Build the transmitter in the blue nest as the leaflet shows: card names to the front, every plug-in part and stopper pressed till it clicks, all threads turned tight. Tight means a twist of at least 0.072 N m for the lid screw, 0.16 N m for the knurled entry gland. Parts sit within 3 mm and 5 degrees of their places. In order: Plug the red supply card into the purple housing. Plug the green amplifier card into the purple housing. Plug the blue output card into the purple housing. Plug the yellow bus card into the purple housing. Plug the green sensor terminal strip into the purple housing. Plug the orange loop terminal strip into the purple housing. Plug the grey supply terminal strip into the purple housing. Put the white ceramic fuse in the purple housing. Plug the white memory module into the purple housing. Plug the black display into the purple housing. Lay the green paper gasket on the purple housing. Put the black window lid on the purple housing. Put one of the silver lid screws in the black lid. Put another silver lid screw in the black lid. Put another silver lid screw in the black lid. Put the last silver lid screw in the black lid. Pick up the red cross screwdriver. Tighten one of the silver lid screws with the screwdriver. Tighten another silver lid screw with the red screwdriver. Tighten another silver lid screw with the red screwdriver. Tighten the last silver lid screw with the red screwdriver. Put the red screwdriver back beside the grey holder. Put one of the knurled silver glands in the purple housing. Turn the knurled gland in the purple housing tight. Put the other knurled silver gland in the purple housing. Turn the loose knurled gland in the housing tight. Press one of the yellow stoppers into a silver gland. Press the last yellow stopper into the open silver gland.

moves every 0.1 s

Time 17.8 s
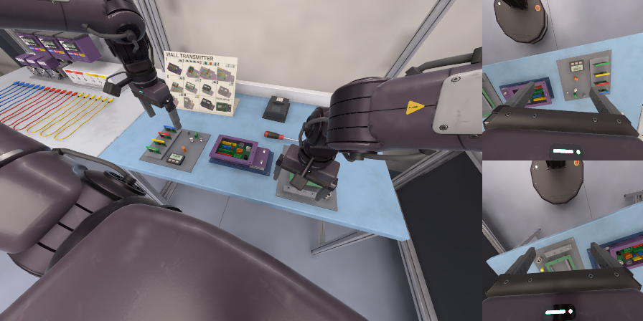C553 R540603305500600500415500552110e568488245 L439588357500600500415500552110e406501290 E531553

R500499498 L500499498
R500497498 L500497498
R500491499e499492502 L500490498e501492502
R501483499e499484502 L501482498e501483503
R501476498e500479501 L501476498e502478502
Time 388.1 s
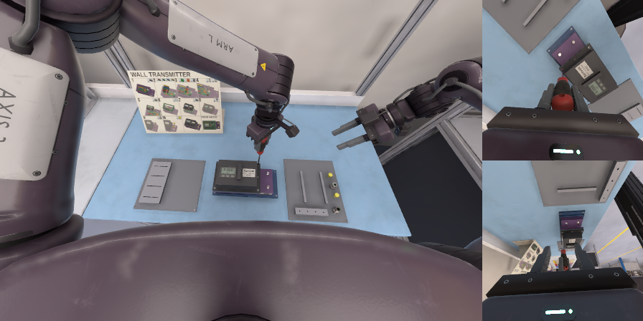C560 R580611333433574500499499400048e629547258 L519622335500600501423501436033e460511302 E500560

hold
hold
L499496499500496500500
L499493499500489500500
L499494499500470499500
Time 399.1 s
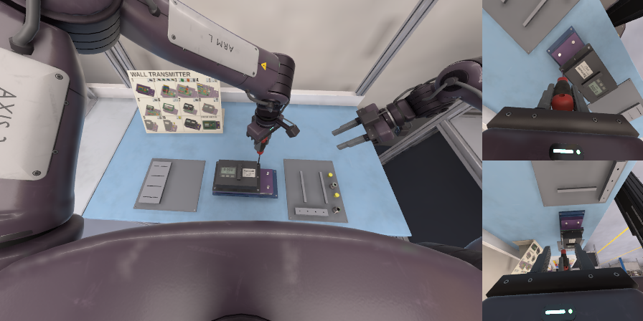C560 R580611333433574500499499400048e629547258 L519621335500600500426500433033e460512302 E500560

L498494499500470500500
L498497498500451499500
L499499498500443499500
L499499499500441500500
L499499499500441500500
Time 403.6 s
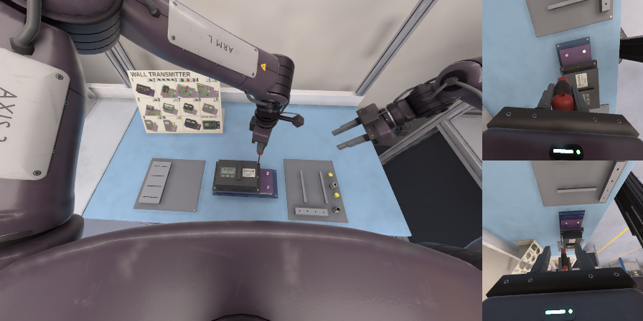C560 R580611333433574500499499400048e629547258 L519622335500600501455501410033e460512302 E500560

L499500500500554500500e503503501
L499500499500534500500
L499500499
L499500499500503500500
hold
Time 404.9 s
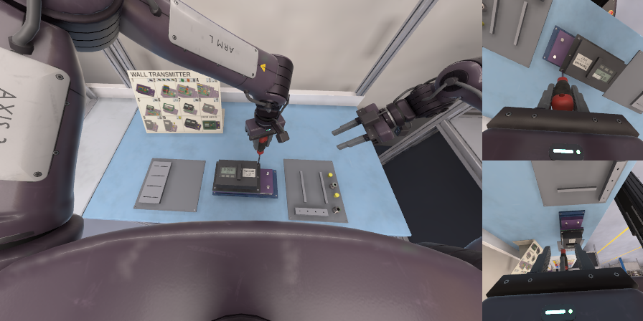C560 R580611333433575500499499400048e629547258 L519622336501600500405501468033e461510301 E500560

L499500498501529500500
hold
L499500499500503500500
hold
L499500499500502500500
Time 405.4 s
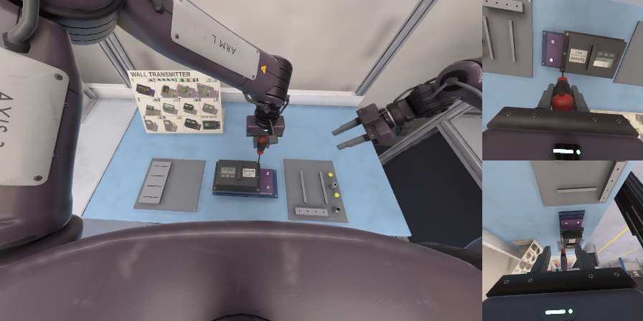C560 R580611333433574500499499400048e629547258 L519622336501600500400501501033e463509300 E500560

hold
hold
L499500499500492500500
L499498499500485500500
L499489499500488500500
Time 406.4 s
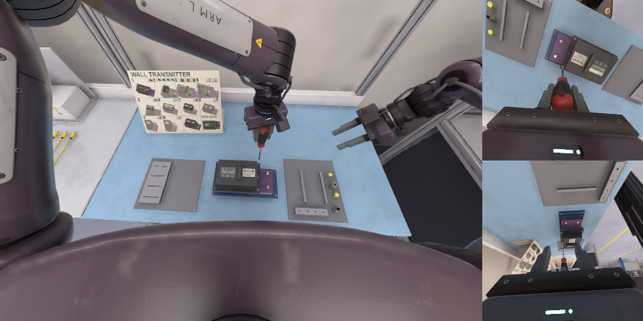C560 R580611333433574500499499400048e629547258 L518610336503600501404503471033e457504298 E500560

L492494500498473495500
L492494499498469494500
L492493498497467494500
L493493498497467494500
L494494498496468494500
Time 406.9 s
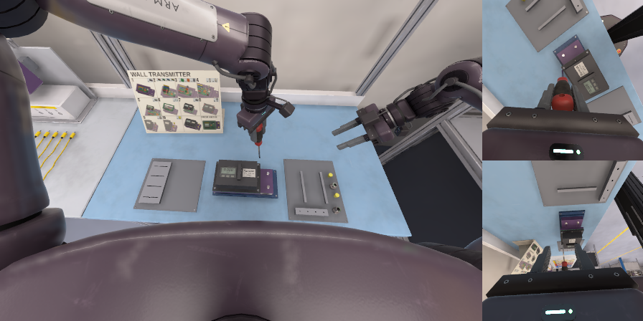C560 R580611333433575500499499400048e629547257 L515607335514599501438509422033e443507301 E500560

L495495498495468494500
L496496498494468494500
L497496498494468493500
L497497498493468494500
L497497498492469494500
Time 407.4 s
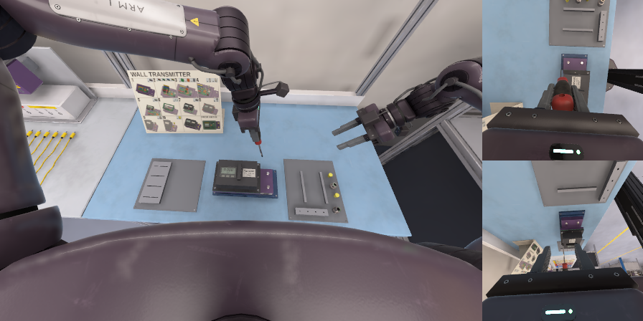C560 R580611333433575500499499400048e629547258 L513605335525597501496502400033e430513304 E500560

L497498498491469494500
L497499497490469494500
L498499498490469493500
L499500498489469493500
L499501498488470494500
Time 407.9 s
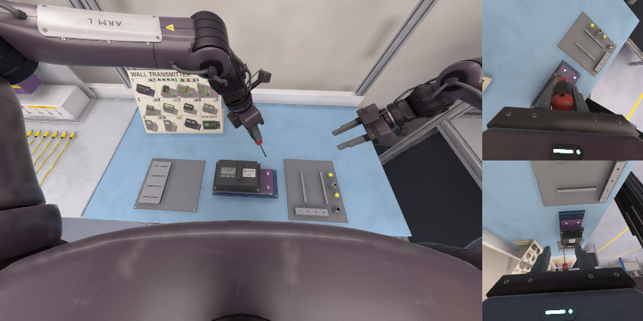C560 R580611333433574500499499400048e629547258 L513605334537593500551480417033e420523305 E500560

L499501498488470494500
L499501498488470494500e488514500
L499501497487470494500
L499502497485471494500
L499503498485471494500
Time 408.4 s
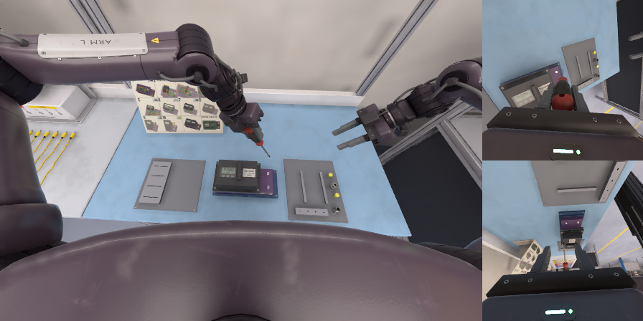C560 R580611333433574500499499400048e629547258 L513606334545589500581459459033e412531305 E500560

L499503499484471494500
L499502498484472493500
L499503498483472493500
R496499498 L499503498483473494500
R485499498 L500504498482473494500e491514497
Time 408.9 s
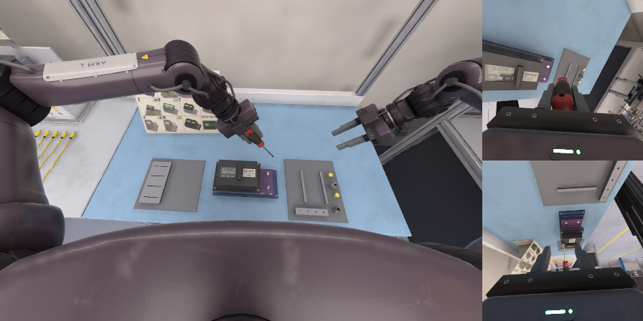C560 R579611333433574500499499400048e630547257 L513609334556583500580445526033e406542303 E500560

R473499499 L500504498481473494500
R460498499 L499504498481474494500
R451498499 L499504498480475494500
R447498498 L499505499479475493500
R446498498 L500505498479475493500
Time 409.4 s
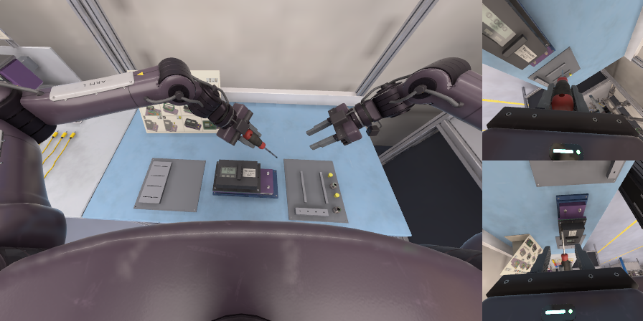C560 R555610333434575500500499400048e629547261 L514612334566575500547459578033e401551301 E500560

R447499499 L500505498479476494500
R448499498e492496524 L501505498478477494500
R454498498501500501500e491497522 L500505499478478494500
R462498499 L500504498480480495500e496511495
R473499498 L500503498484485496500
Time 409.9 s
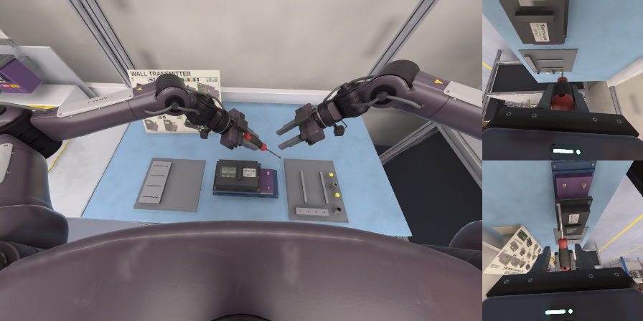C560 R531610333433574500500500400048e625546272 L515614333573568500507493599033e398560297 E500560

R482499499 L500502498489490497500
R491499499 L500502498494495498500
hold
hold
hold
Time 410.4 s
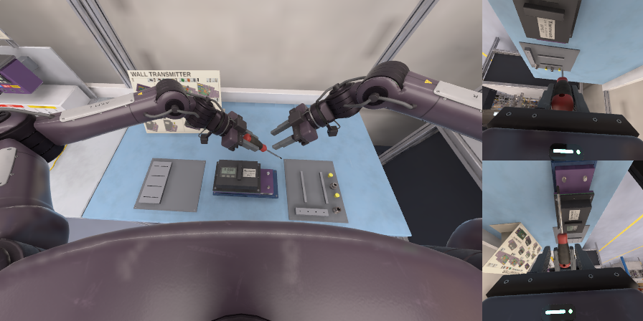C560 R528610333433574500500500400048e623546275 L515615333575567500500500600033e397562296 E500560

hold
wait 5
L500499499500499500500
R500500498
L500499498
hold
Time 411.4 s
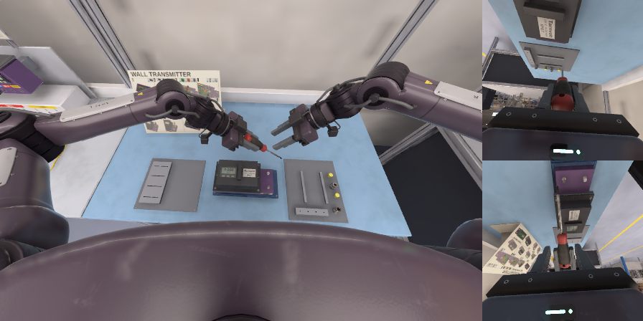C560 R528610333433574500500500400048e623546274 L515615333574567500500500600033e397562296 E500560

hold
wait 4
R492506499500500499500
R485515499
R480520499500500499500
R480520499
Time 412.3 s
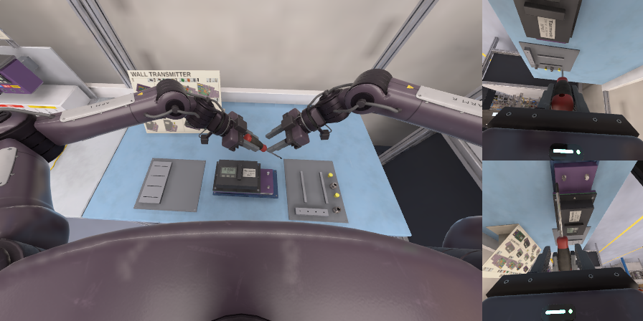C560 R523616333434575500500500400048e621548279 L515615333574567500500500600033e397562297 E500560

R484516499
R489512498
R494506498
hold
hold
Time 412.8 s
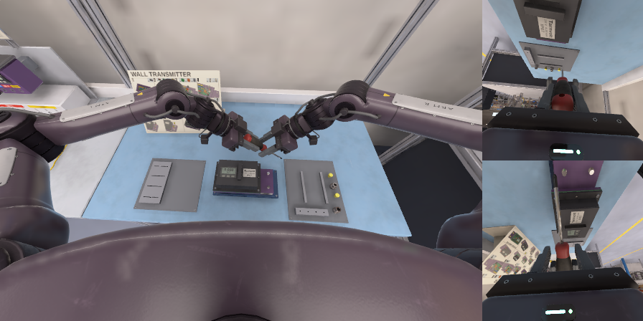C560 R518622333434575500500500400048e618550283 L515615333574567500500500600033e397562296 E500560

R499499499500500500460
R499499499500500500460 L499499499
R500499499500500500460
hold
hold
R499500498500500500461
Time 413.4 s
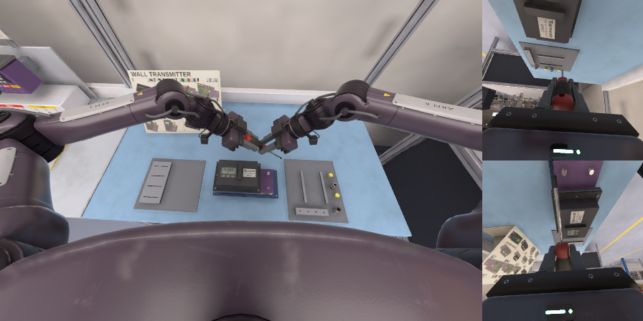C560 R518621333434575500500499400027e618550283 L515615333574567500500500600033e397562296 E500560

hold
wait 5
L500499499500500500517
hold
hold
hold
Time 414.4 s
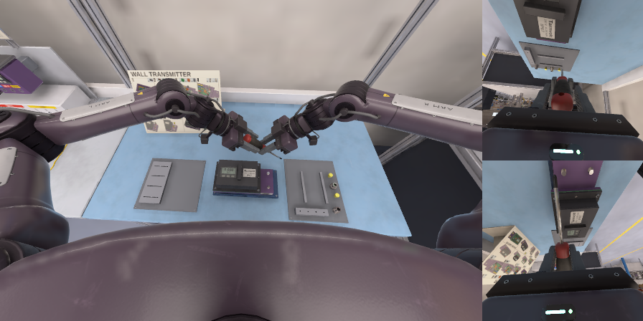C560 R517622333434575500500499400027e618550283 L515615333574567500500500600050e397562296 E500560

hold
hold
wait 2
L489490498
L479481498
L471474498501500501500
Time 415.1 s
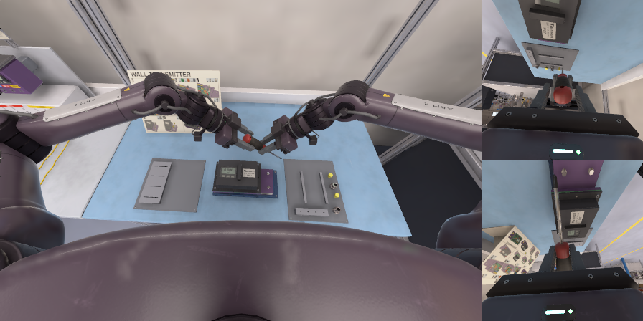C560 R517622333434575500500499400027e618550283 L510612333574567500499500600050e394560294 E500560

L464474498500500503500
L456486495500500508500
R501499501501500499500 L450500492500500514500
R508501508501500496500 L448511489499500517500e488483487
R517503517500500493500 L447518488499500517500
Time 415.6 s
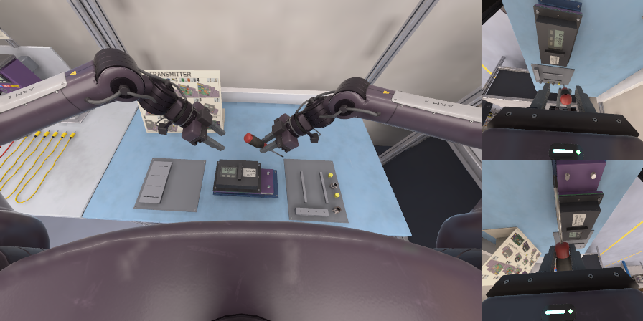C560 R519622334436577500500500400027e618550284 L487607330561579501499500600050e384551284 E500560

R525505526500500490500 L447522488500500517500
R530507532500500487500 L447523488500501518500
R533511536500501485500 L447523488500501518500
R534518536500501484500 L447522488500500518500
R531529531500501484500e473495526 L447522487500500518500e494493489
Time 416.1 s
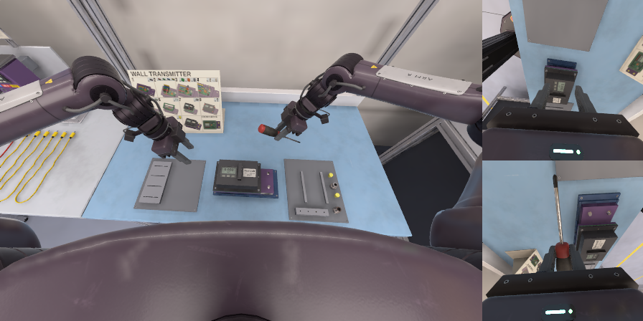C560 R535628352456590500499500400026e609545293 L458619324533595501499500600050e379549276 E500560

R526538525500500484500 L448521487500500518500e495486491
R521546518501500484500 L451520488500500517500e498486494
R516551512501501484500 L455518489499500515500e499488496
R513552509501501484500 L464514490500500512500e500491497
R511550507500501485500 L474509493500500509500e501496500
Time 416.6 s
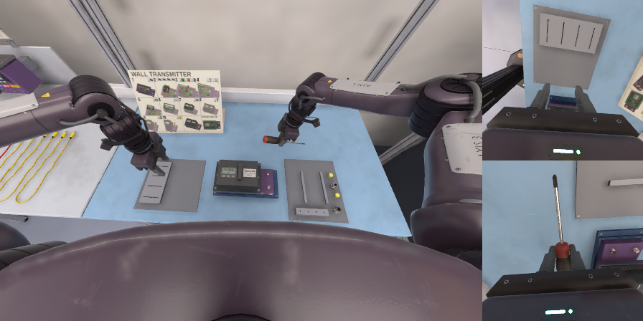C560 R547656363487599500498500400026e593551305 L431630318503600500499500600050e377543270 E500560

R508544504500500489500 L486504495500500505500
R504536501501500494500
R502526499
R502517498
R501508498
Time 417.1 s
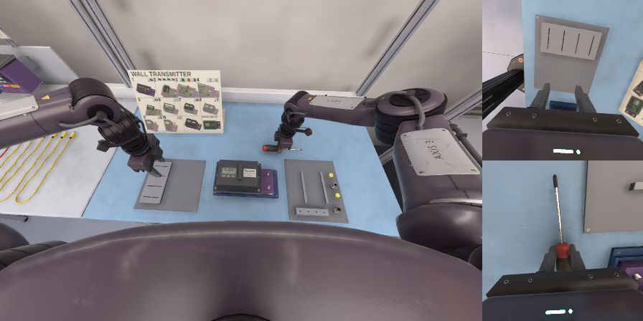C560 R548671364494600500498500400026e583560309 L429631318500600500499500600050e376543269 E500560

L501500499
hold
hold
R501499499
hold
L502499499
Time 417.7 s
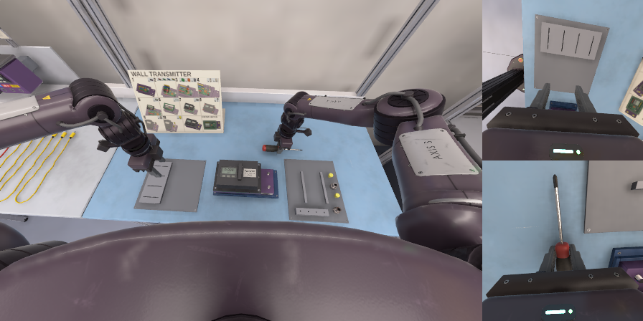C560 R548672364494600500498500400026e583561309 L429631318501600500499500600050e376543269 E500560

hold
L502499499
hold
hold
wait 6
R502498498
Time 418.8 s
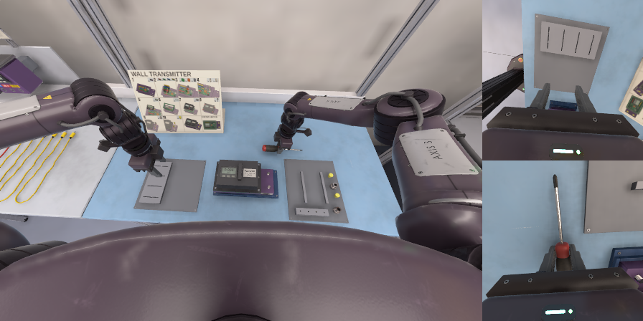C560 R548672364494600500498500400026e583561309 L429631318501600500499500600050e377543270 E500560

hold
hold
hold
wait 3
R500504499
R500508499
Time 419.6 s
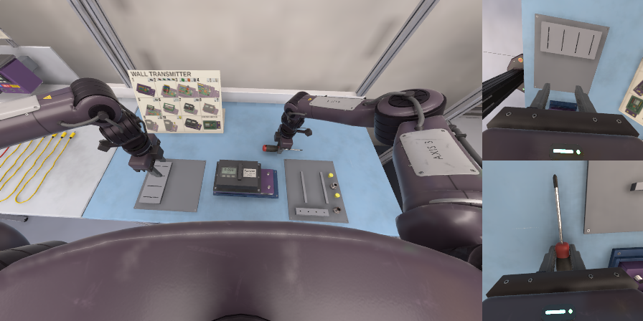C560 R549672364494600500498500400026e583561309 L429631318501600500499500600050e377543270 E500560

R500509499
R501507499
R501504499
R501502498500500499520
hold
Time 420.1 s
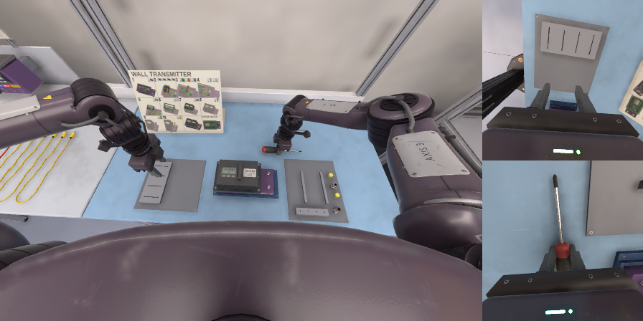C560 R549675365495600500498500400026e581563309 L429631318501600500499500600050e377543270 E500560

hold
hold
hold
hold
hold
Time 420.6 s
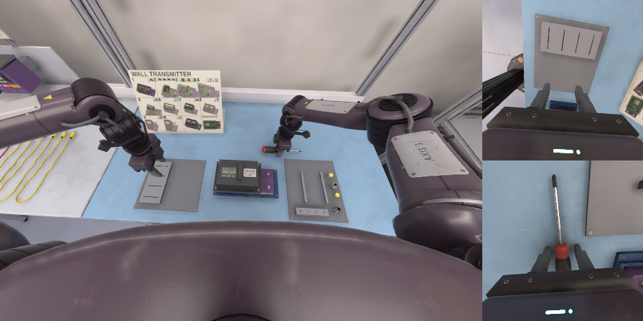C560 R549675364496600500498500400047e581563309 L429631318501600500499500600050e377543270 E500560

hold
R500490499
R500480499500499501494
R502475498500496501500
R504477495500491500500
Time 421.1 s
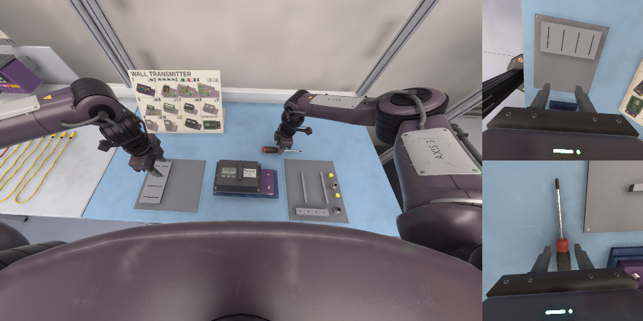C561 R549669364495600500500500400046e584559308 L429631318501600500499500600050e377543269 E500560

R509481490501483499500e509481498
R518485484501476499500
R525489478501470499500
R530493473501465500500e530489486
R533497470501463500500e533495481
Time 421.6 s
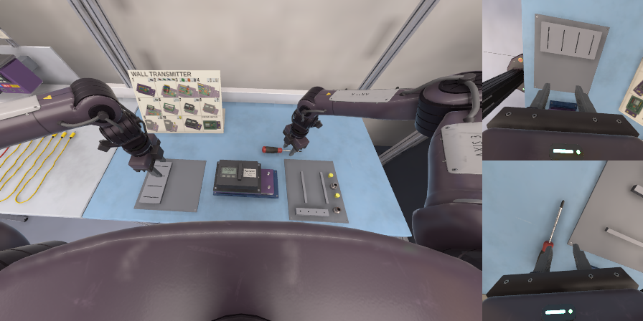C560 R559662355496600500547502412040e596549303 L429631318501600500499500600050e377543270 E500560

R534499470501462499500e532499478 Le501499503
R534499470501461499500e531501477
R533500470501461499500e530502475
R532501470501461499500e528505473
R533500470501461499500e527507470
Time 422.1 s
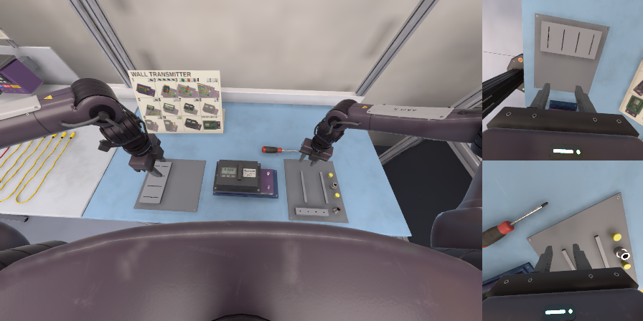C560 R577662339498600500594502466040e614549289 L429631318501600500499500600050e376543270 E500560

R533499470500461499500e525506467 Le501500503
R533500469500461499500e521504469
R533500470500461499500e519503466
R532500472500462500500
R528500474500466500500
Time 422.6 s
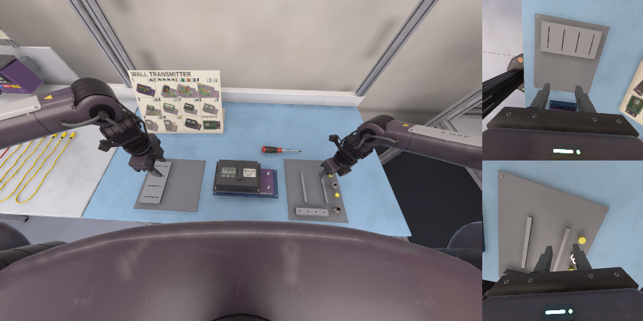C560 R595662323499600500592501538040e626551269 L429631318500600500499500600050e376544270 E500560

R523500478500471499500e509503474
R518500483500478499500
R513500487500485500500
R506499493500492500500
hold
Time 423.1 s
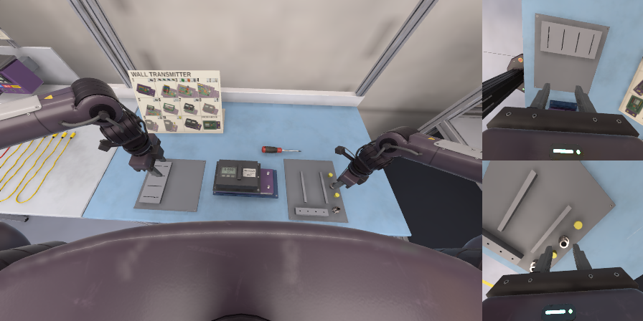C560 R603662316500600500573500568040e630552259 L429631318500600500499500600050e376544270 E500560

R500499499
hold
hold
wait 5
R499500500
hold
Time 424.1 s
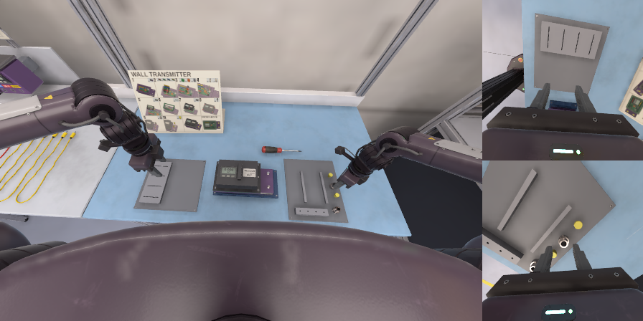C560 R604662316500600500572500569040e630552259 L429631318500600500499500600050e376544270 E500560

R499499499
hold
hold
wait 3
R501507500
R502515501
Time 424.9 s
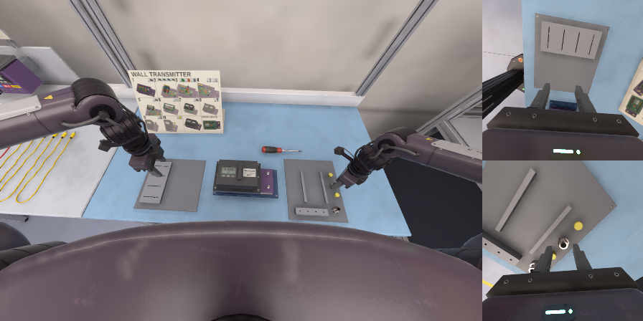C560 R604664316500600500573500569040e630552259 L429631318500600500499500600050e376544270 E500560

R501519500
R500519500
R499515500
R499511499
R500506498
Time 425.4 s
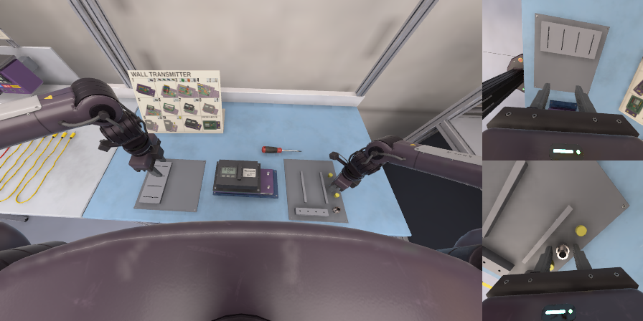C560 R604673316500600500572500569040e628555264 L429631318500600500499500600050e376544270 E500560

hold
hold
R499499499500500500460
hold
hold
hold
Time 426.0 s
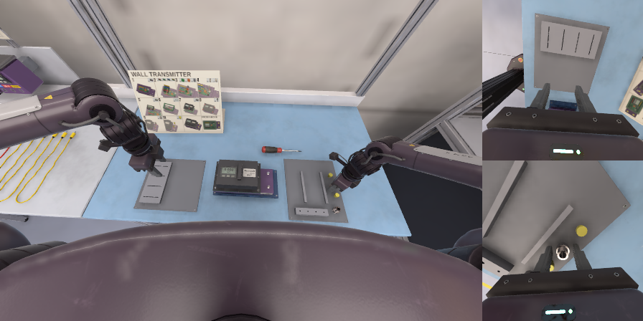C560 R604673316500600500572500569036e628555264 L429631318500600500499500600050e376544270 E500560

R500499499
hold
hold
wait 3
R500492499
R499484499500499499500
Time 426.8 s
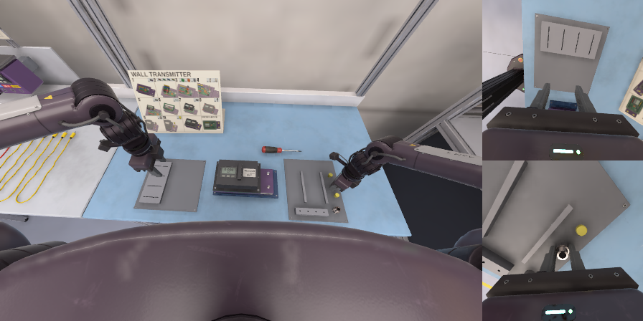C560 R604672316500600500572500569025e628555263 L429631318500600500499500600050e376544270 E500560

R496478500501494499500
R489475501500489500500
R476474503500482500500
R462474506500476500500e495493517
R454477508499472500500e491492527
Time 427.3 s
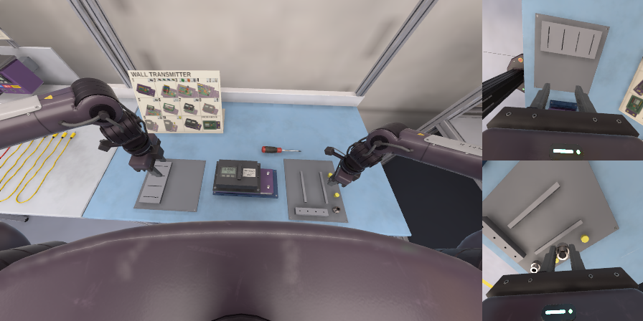C560 R596661317500600501556499583025e628552264 L429631318500600500499500600050e376544271 E500560

R450480508499471500500e488493533
R449482507500471500500e483492535
R449482507500472500500
R449482507500472500500
R449482507500471501500
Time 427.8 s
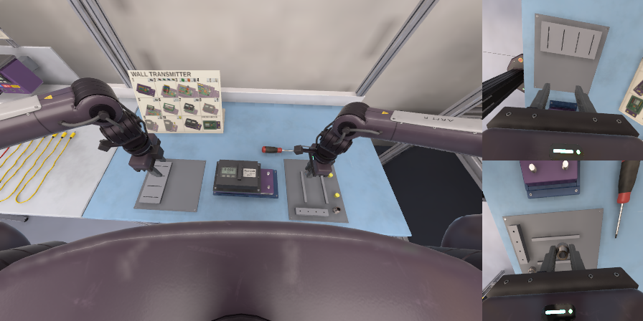C560 R567649322501600500499500600025e619547282 L429631318500600500499500600050e376544270 E500560

R450482507500471501500
R450483508500472500500
R449485508500472500500
R451489507500472500500e461490531
R460498506500476500500
